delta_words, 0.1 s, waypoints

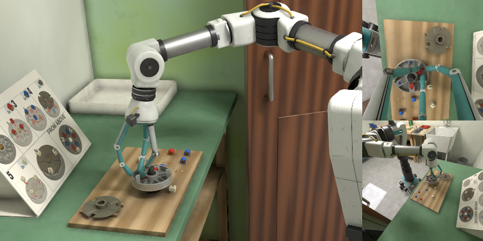R -155 644 1170, -16 98 -6, -71 -7 70, 20, tips 0 -16 199, 14 8 199, -14 8 200. Base. Camera 722, -3 40 92, 100 6 0

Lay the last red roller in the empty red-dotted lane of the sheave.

R right 13 up 37 away 31 cw 14 tipright 2 open 5t500497500i503501500m499500500 B500499500
